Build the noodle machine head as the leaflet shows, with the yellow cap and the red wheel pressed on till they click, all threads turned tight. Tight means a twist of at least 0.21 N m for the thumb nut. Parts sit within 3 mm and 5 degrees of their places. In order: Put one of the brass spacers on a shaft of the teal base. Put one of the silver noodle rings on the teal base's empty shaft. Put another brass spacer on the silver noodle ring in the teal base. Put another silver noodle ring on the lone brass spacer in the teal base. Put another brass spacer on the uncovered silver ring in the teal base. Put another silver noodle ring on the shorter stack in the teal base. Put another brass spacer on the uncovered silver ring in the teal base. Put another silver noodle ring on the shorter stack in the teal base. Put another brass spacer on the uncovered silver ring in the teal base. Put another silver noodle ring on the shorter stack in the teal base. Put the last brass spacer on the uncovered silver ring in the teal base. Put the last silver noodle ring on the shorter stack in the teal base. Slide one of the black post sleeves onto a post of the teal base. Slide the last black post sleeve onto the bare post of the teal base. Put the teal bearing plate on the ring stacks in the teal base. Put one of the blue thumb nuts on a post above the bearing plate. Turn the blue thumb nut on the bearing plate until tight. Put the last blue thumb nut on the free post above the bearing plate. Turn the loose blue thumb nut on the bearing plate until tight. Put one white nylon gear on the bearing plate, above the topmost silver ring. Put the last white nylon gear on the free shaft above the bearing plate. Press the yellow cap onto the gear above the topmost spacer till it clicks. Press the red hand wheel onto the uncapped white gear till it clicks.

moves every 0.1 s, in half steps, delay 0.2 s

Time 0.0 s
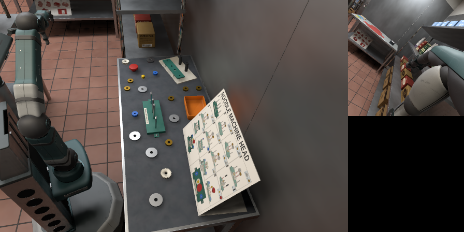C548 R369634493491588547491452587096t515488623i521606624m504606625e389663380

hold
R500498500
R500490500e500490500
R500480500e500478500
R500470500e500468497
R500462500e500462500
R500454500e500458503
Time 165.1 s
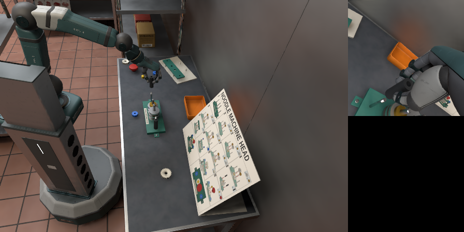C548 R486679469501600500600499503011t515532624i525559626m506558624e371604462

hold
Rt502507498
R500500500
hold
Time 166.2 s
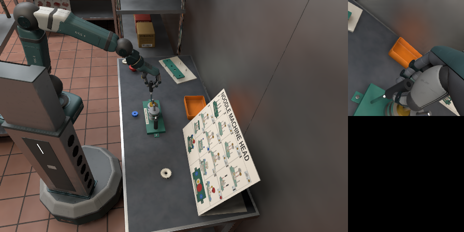C548 R486684468500600500600500503012t515531624i524559626m506558625e373604462

R500508500
R500508500
R500510500
R500510500
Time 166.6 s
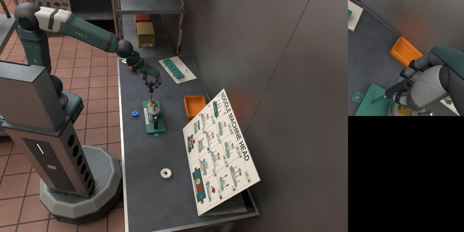C548 R486686468500600500600500503012t515531624i524559626m506558625e373604462

R502508499
R502506499
Rt500507498
hold
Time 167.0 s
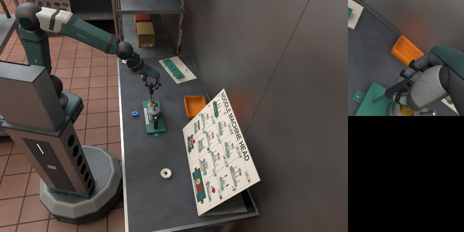C548 R486688468500600500600500503012t515531624i524559626m506558625e374605462

hold
R500514500
R500532500
R500554500
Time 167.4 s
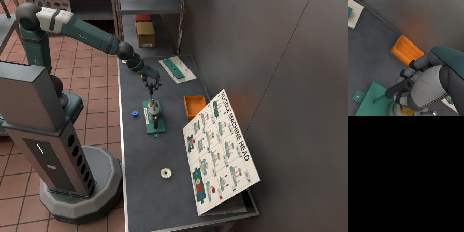C548 R486688468500600500600500503012t514531624i524559626m506558625e375605462

R500568500
R500566500
R500556500
R497532500
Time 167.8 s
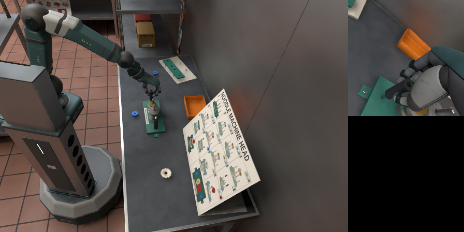C548 R486701468500600500600500503012t514531624i524559626m506558625e379605462

hold
R500500500
hold
Rt502505499i499496499m500499500
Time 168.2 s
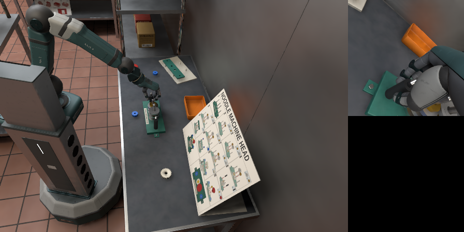C548 R486706468500600500600500503012t514531624i524559626m506558625e383606462

Rt501502500i500499500m500499500
Rt500499500i500501500m500501500
Rt500497500i500503500m500503500
R498500501t500495500i500505500m500506500
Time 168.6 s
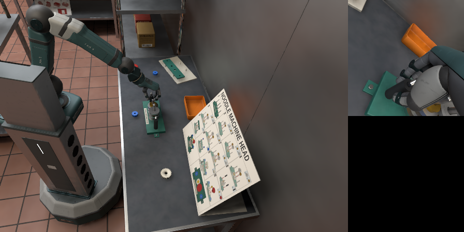C548 R486706468500600500600500503013t515530624i524559626m506558625e383606462

Rt500494500i500509499m500508500
Rt500498500i500506499
hold
R500498500
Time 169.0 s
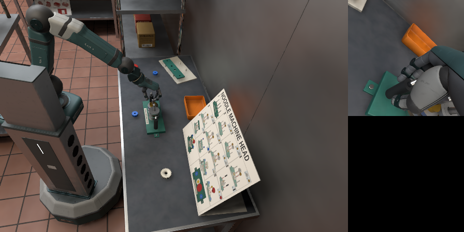C548 R486706468500600500600500503026t514525624i524566625m506565625e383606462

R500480500t501501500
R500460500
R500438500
R500422500
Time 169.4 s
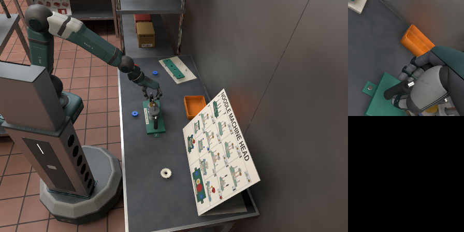C548 R486703468500600500600500503027t515526624i524568625m506567625e382606462

R502416499
R502418499
R500434500
R500452500
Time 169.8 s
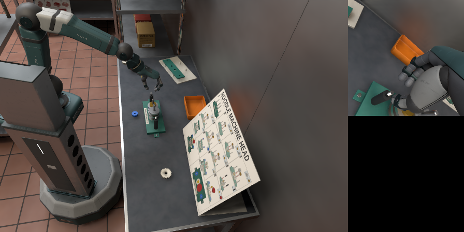C548 R486687468500600500600500503026t515526624i524568625m506567625e375605462

R500476500
hold
hold
R500500503
